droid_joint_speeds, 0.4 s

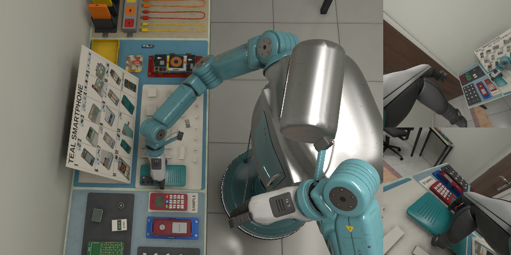R joints 37 21 -44 84 59 -66 -39, 467 -66 841, -1 0 -100, 28 96 0, 49, tips 15 3 125, 16 91 125, 6 43 71. L joints 166 42 -82 97 121 -115 64, 256 198 1483, 0 0 -100, -100 0 0, 96, tips 15 12 123, 21 -106 124, 4 -106 125. Torso joints 364. Base. Camera 387 268 2296, -4 -32 -95, -97 24 -4

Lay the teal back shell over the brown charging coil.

[0.03, 0.03, 0.01, 0.10, 0.01, -0.08, 0.08, 0.65, 0.000, 0.006, -0.004, -0.003, -0.006, -0.002, 0.000, 0.000, -0.010, 0.00, 0.00, 0.00, 0.00, 0.00, 0.00, 0.00, 0.00, 0.000, 0.000, 0.000, 0.000, 0.000, 0.000, 0.000, 0.000, 0.000, 0.000, 0.000, 0.000, 0.000]
